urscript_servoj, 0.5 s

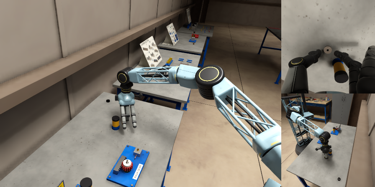R joints 31 76 59 55 -60 74 -135, 941 -137 49, 0 0 -100, -87 48 0, 38, tips 0 -32 176, 30 122 159, 0 29 178, -30 125 157. Torso joints 544. Base. Camera 188 527 773, 60 -63 -49, -70 -71 6
servoj([0.5444, 1.3315, 1.0294, 0.9609, -1.0511, 1.2933, -2.3593])
rq_move(191)
set_thumb([0.000, -0.032, 0.176])
set_index([0.030, 0.122, 0.159])
set_middle([0.000, 0.029, 0.178])
set_ring([-0.030, 0.125, 0.157])
set_torso([0.544])
set_base([0.000, 0.000, 0.0000])

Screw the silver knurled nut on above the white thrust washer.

servoj([0.5388, 1.3568, 1.0108, 0.9563, -1.0581, 1.2637, -2.3590])
set_index([0.030, 0.126, 0.156])
set_middle([0.000, 0.029, 0.177])
set_ring([-0.030, 0.125, 0.156])
